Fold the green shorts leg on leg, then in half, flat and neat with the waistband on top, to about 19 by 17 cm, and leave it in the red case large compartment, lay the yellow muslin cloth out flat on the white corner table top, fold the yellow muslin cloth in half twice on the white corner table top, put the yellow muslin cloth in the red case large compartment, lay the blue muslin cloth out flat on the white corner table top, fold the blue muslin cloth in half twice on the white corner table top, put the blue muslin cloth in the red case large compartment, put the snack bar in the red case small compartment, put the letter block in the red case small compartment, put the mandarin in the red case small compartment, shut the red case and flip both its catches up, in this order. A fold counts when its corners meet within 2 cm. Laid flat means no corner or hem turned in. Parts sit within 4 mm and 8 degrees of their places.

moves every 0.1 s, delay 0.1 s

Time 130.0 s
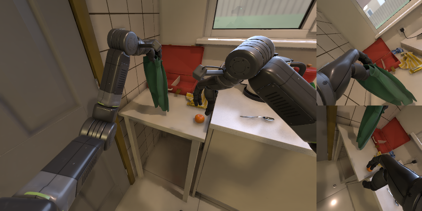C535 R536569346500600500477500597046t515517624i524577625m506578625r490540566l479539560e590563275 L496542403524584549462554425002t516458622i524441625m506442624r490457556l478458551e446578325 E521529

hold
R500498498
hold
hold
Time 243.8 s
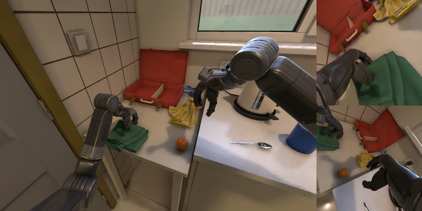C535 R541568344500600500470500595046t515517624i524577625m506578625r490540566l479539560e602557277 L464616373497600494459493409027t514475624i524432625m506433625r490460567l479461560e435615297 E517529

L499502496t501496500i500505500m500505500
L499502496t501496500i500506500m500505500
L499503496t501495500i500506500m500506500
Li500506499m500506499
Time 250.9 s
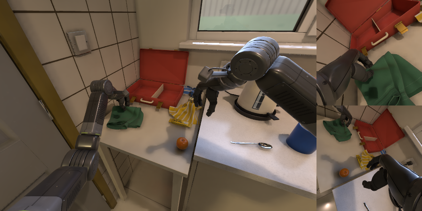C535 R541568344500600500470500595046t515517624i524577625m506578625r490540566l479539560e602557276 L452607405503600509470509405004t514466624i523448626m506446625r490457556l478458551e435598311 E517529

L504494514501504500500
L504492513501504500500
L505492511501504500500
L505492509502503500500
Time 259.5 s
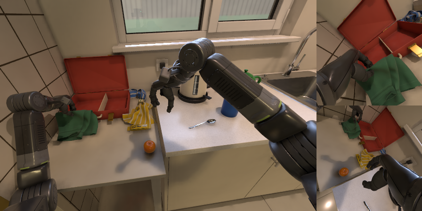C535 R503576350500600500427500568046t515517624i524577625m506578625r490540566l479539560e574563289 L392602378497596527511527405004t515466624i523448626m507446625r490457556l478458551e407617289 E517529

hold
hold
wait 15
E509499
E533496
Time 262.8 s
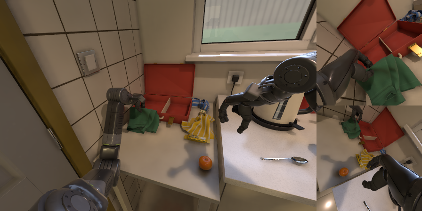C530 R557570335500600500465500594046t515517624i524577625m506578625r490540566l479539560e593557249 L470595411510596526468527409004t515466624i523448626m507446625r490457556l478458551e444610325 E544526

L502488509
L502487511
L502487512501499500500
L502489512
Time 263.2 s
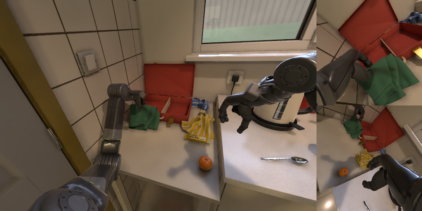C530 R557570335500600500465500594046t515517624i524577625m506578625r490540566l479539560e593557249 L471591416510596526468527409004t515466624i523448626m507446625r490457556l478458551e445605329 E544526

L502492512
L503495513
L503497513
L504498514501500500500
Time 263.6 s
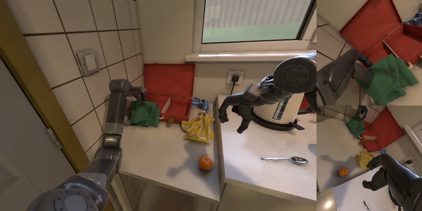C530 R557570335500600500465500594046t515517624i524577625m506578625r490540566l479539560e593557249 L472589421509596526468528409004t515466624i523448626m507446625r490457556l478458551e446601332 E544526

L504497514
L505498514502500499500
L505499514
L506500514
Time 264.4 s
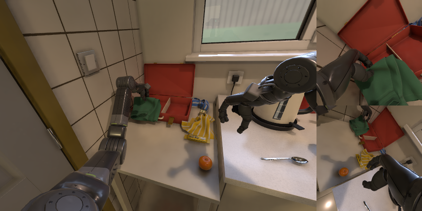C530 R557570335500600500465500594046t515517624i524577625m506578625r490540566l479539560e593557249 L476590434510595528469530410004t515466624i523448626m507446625r490457556l478458551e451595337 E544526

L505500513503500499500
L506501513503500499500
L505501513503500499500
L505502513504500499500
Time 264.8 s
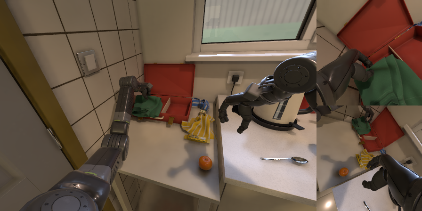C530 R557570335500600500465500594046t515517624i524577625m506578625r490540566l479539560e593557249 L478591440511595531469533411004t515466624i523448626m508446625r490457556l478458551e454592339 E544526

L505503513504500499500
L505503512504500499500
L504502511503500499500
L504501508503500499500
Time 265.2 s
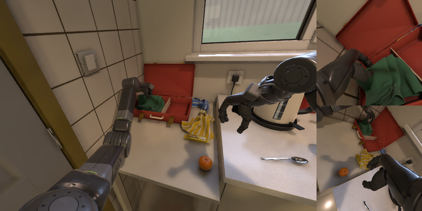C530 R554574336500600500465500594046t515517624i524577625m506578625r490540566l479539560e590561250 L477596448512593535469537412004t515466624i523448626m507446625r490457556l478458551e453594341 E544526

L503500506
hold
hold
L500498498
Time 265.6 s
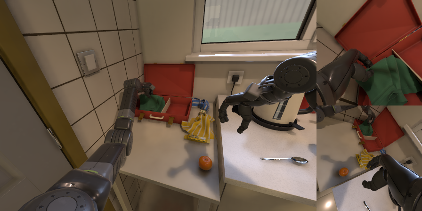C530 R554574336500600500465500594046t515517624i524577625m506578625r490540566l479539560e590561250 L478597450513592537469539413004t515466624i523448626m507446625r490457556l478458551e454593341 E544526

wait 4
L500497498
hold
hold
L501499500
L501501502
L502503504
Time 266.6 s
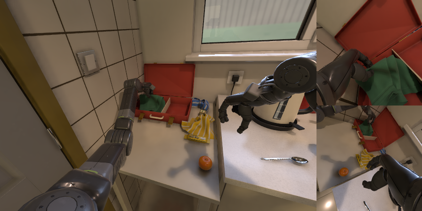C530 R554574336500600500465500594046t515517624i524577625m506578625r490540566l479539560e590561250 L478597451513592537469539413004t515466624i523448626m507446625r490457556l478458551e454592341 E544526

L502505506
L503506507
L503507507
L503507506
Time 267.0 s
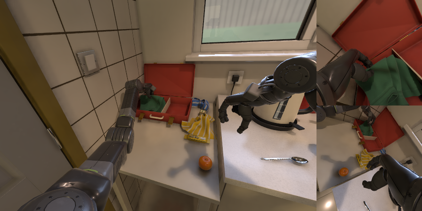C530 R554574336500600500465500594046t515517624i524577625m506578625r490540566l479539560e590561250 L479600454513592537469539413004t515466624i523448626m507446625r490457556l478458551e456590343 E544526

L502508506
L502508505
L502509504
L502509504
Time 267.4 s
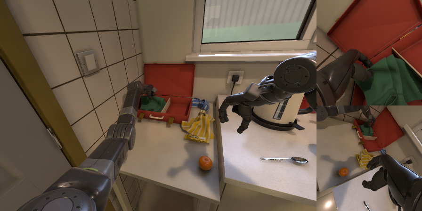C530 R554574336500600500465500594046t515517624i524577625m506578625r490540566l479539560e590561250 L480605457513592537469539413004t515466624i523448626m507446625r490457556l478458551e457587343 E544526

L502509504
L502509503
L502510503
L501511503
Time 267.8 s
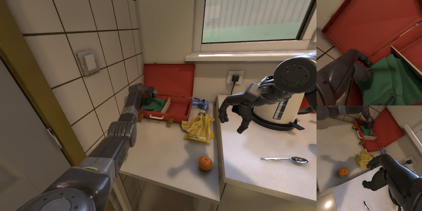C530 R554574336500600500465500594046t515517624i524577625m506578625r490540566l479539560e590561250 L481610459513592537469539413004t515466624i523448626m508446625r490457556l478458551e459584344 E544526

L501511502
L501510501
L501509500
L501507499
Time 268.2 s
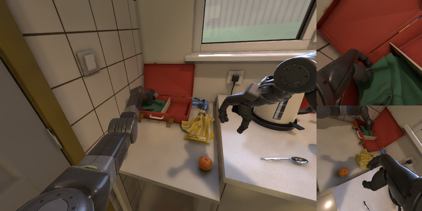C530 R554574336500600500465500594046t515517624i524577625m506578625r490540566l479539560e590561250 L482615461513592537469539413004t515466624i523448626m508446625r490457556l478458551e460580345 E544526

L501505498
hold
hold
hold
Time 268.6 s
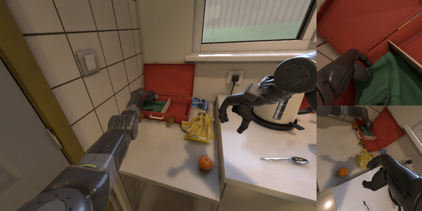C530 R554574336500600500465500594046t515517624i524577625m506578625r490540566l479539560e590561250 L482617462513592537470539413004t515466624i523448626m508446625r490457556l478458551e460578346 E544526

hold
hold
L500499495
hold
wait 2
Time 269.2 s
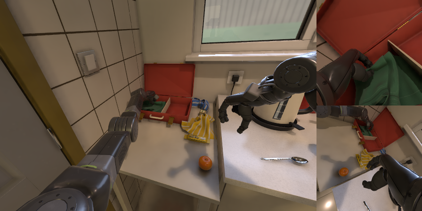C530 R554574336500600500465500594046t515517624i524577625m506578625r490540566l479539560e590561250 L482617461513592537469539413004t515466624i523448626m508446625r490457556l478458551e460581345 E544526

L500498498
hold
L500499499
L500501499
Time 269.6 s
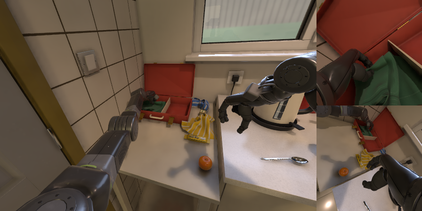C530 R554574336500600500465500594046t515517624i524577625m506578625r490540566l479539560e590561250 L482617461513592537469539413004t515466624i523448626m508446625r490457556l478458551e460578346 E544526

hold
L501499497
hold
L501500496
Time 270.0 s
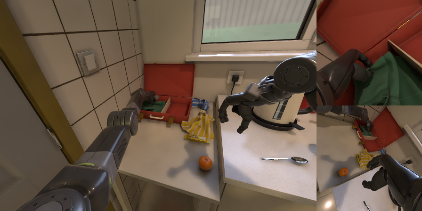C530 R554574336500600500465500594046t515517624i524577625m506578625r490540566l479539560e590561250 L482618462513592537470539413004t515466624i523448626m508446625r490457556l478458551e461574347 E544526

L501500496
L501500496
hold
hold
hold
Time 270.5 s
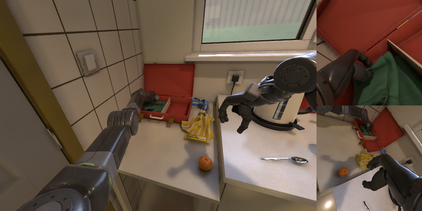C530 R554574336500600500465500594046t515517624i524577625m506578625r490540566l479539560e590561250 L482618462513592537469539413004t515466624i523448626m507446625r490457556l478458551e461574347 E544526

Lt502482494i498510496m498509496
Lt501489497i499503498m498503498r500502503l501502502
Lt501497500i500496500m499497500r500503506l501502505
Lt501500501i500494500m500495500r500502509l501502507
Li500495500m500496500l500501506
Li500496499
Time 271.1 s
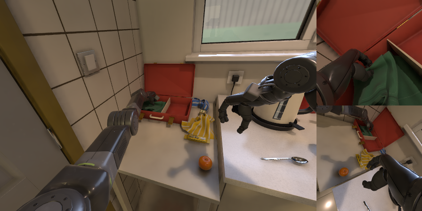C530 R554574336500600500465500594046t515517624i524577625m506578625r490540566l479539560e590561250 L482618462513592537469539413009t514466625i524442626m506441626r490460564l479461557e461574346 E544526

Lt501504500i500494499m500495500
L501498497t501507499m500494499
Lm500497499
Lt501506500
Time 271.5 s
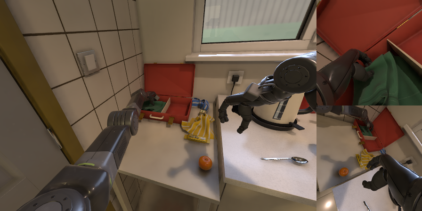C530 R554574336500600500465500594046t515517624i524577625m506578625r490540566l479539560e590561250 L483618462513592537470539413018t515469624i524436625m506435625r490460566l479461559e461574347 E544526

Lt501510500i500495500m500496500
Lt501511501
Lt501510501
hold
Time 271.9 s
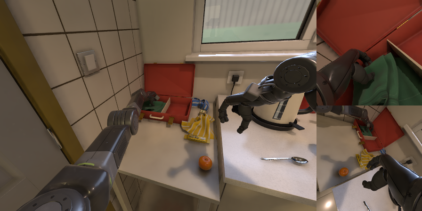C530 R554574336500600500465500594046t515517624i524577625m506578625r490540566l479539560e590561250 L483618462513592537470539413029t515475623i524431625m506431625r490460566l479461559e461574347 E544526

Lt500512500i500495500m500495500
Lt500513500
hold
Lt500510501
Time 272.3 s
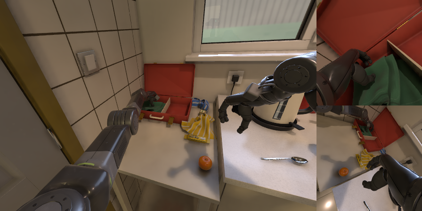C530 R554574336500600500466500594046t515517624i524577625m506578625r490540566l479539560e590561250 L483618462513592537470539413039t515481623i524426625m506427625r490460566l479461559e461574347 E544526

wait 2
Lt500507501
hold
Lt500506501
hold
Lt500506501
hold
Lt500506501
hold
Lt499506501
hold
Lt499506501
hold
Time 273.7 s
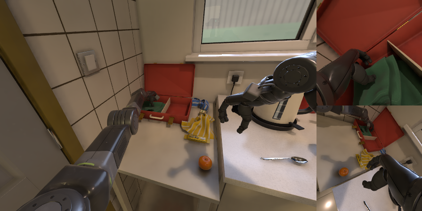C530 R554574336500600500465500594046t515517624i524577625m506578625r490540566l479539560e590561250 L483617462513592537470539413040t515481625i524426625m506426625r490460566l479461559e461573347 E544526

L499502497
hold
Lt499505500
L499500497e500506499
L499496497e499513498
L499490496e498518497
L500484495e497518497
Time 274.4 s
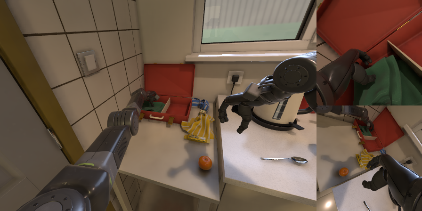C530 R554574336500600500465500594046t515517624i524577625m506578625r490540566l479539560e590561250 L482617462513592537469539413041t515483625i524426625m506426625r490460566l479461559e461577346 E544526

L500479493500500501500e497513497
L500478492499500501500t500497499
L499477491t501495499
L498478490498500501500
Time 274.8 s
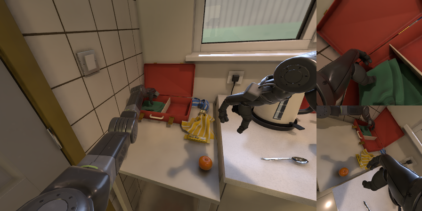C530 R557570335500600500465500594046t515517624i524577625m506578625r490540566l479539560e593557249 L485605459512593536469538413043t515484625i524426625m506426625r490460566l479461559e462578343 E544526

L497479489498500501500t500498500
L496479488498500501500
L496481485498500500500
L496480484497500500500
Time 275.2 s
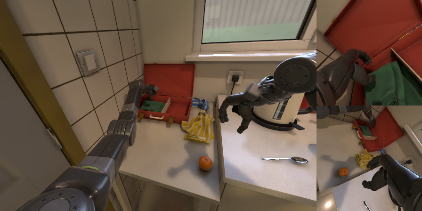C530 R554574336500600500465500594046t515517624i524577625m506578625r490540566l479539560e590561250 L481602456511594534469535412040t515481624i524426625m506426625r490460566l479461559e457585344 E544526

L496482483497500501500
L496483484498500501500
L496486485498500501500
L496488487
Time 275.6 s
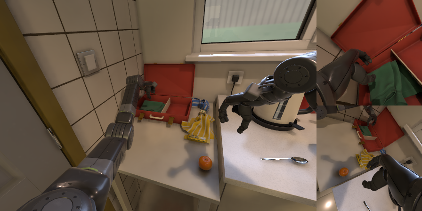C530 R554574336500600500465500594046t515517624i524577625m506578625r490540566l479539560e590561250 L480595450510595531469532411040t515481624i524426625m506426625r490460566l479461559e455588343 E544526

L497492490
hold
hold
hold
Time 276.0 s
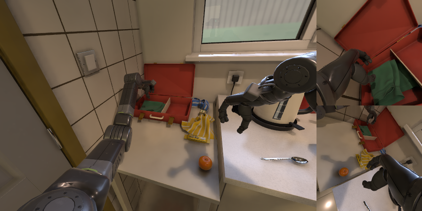C530 R554574336500600500465500594046t515517624i524577625m506578625r490540566l479539560e590561250 L479593447510595530469531410040t515481624i524426625m506426625r490460566l479461559e453589343 E544526

hold
hold
L500498500
hold
hold
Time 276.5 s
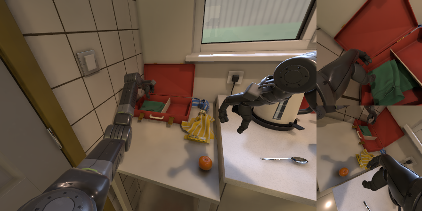C530 R554574336500600500465500594046t515517624i524577625m506578625r490540566l479539560e590561250 L479593448510595530468531410040t515481624i524426625m506426625r490460566l479461559e454588343 E544526

hold
L502500498499500500500t500498500i500502500m500502500
L503503497498500500500t500492500i500507500m500508500
L504506496497500501500t500488500i500511500m500511500
L504509495497500501500t500489500i500511500m500511500
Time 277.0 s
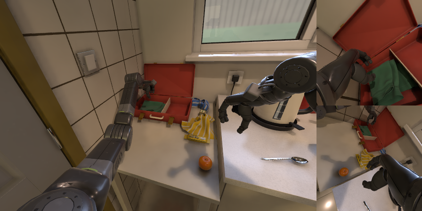C530 R557570335500600500465500594046t515517624i524577625m506578625r490540566l479539560e593557249 L482591446509596527469529409025t515474624i524433625m506433625r490460566l479461559e457584342 E544526

L505510495497500501500t500498500i500503500m500501500
L505512494496500501500t500495498i500502499m500502499r500500499
L505512494496500501500t500499500i500502500m500502500r500500501
L505512495496500501500t500498501i500503501m500504501r500500501
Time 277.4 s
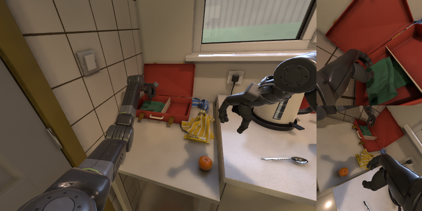C530 R554574336500600500465500594046t515517624i524577625m506578625r490540566l479539560e590561250 L481600445508597522468523408014t515467623i524438625m506438625r490460565l479461559e455589343 E544526

L505512496496500501500t500499501i500503501m500503501
L504512496496500502500t500498500i500501500m500501500
L503512495496500502500t501489497i499506498m500506498r500500498l500499499
L503511495t500498500i500501500m500501500r500500499l500499500
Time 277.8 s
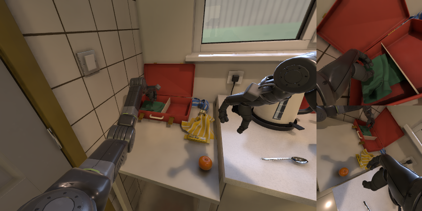C530 R554574336500600500465500594046t515517624i524577625m506578625r490540566l479539560e590561250 L483606444506598516467517407007t515464624i523442625m506442625r490460566l479461559e457590343 E544526

L503512496498500500500r500500501l500500501
L502513496r500500501
L502513496499500501500
L502511496499500501500
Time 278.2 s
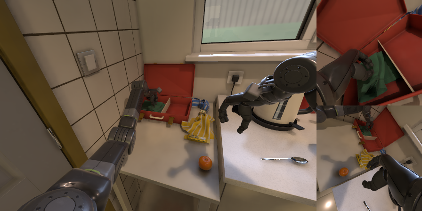C530 R554574336500600500465500594046t515517624i524577625m506578625r490540566l479539560e590561250 L484612443505599514467515407007t515464624i524442626m506442625r490460566l478461560e457592342 E544526

L502508497
L501506497499500500500
L500503498
hold
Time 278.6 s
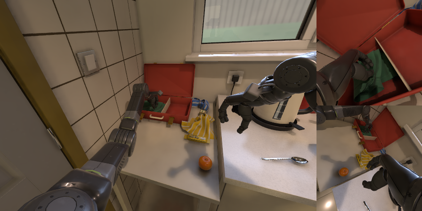C530 R554574336500600500465500594046t515517624i524577625m506578625r490540566l479539560e590561250 L484615442505599513467514406007t515464624i524442626m506442625r490460566l478461560e457593341 E544526

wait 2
L500498497
L500498496
L499499495
L499500494
